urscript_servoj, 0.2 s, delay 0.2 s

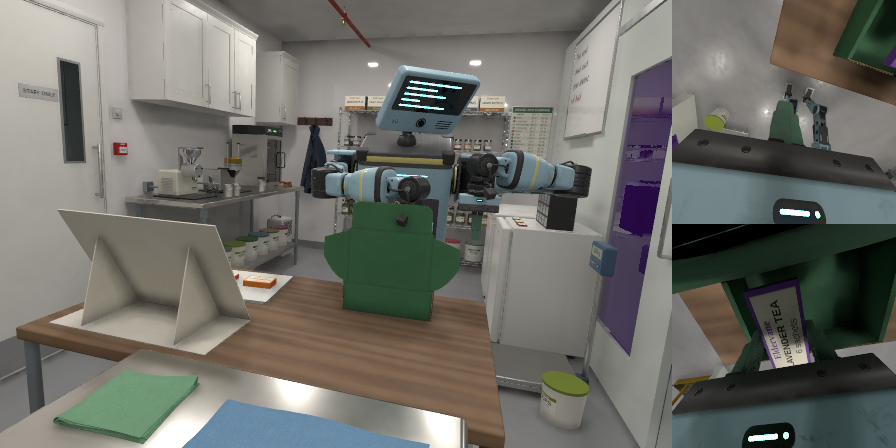R joints 106 0 -87 69 86 -91 71, 514 54 988, 1 0 -100, -4 -100 0, 56. L joints 114 58 -84 129 99 -97 72, 365 237 1058, -1 1 -100, 0 -100 -1, 0. Torso joints 465. Base. Camera 1628 86 1280, -96 -21 -17, -22 97 4
servoj([1.8482, 0.0020, -1.5166, 1.2108, 1.4950, -1.5961, 1.2443]) # right
rq_move(125) # right
servoj([1.9947, 1.0065, -1.4624, 2.2499, 1.7341, -1.6918, 1.2567]) # left
rq_move(255) # left
set_torso([0.465])
set_base([0.000, 0.000, 0.0000])

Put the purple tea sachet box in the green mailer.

servoj([1.8229, -0.0091, -1.5274, 1.1829, 1.4755, -1.5757, 1.2340]) # right
rq_move(138) # right
servoj([1.9942, 1.0066, -1.4626, 2.2491, 1.7338, -1.6914, 1.2559]) # left
rq_move(254) # left
set_base([0.000, 0.000, 0.0002])
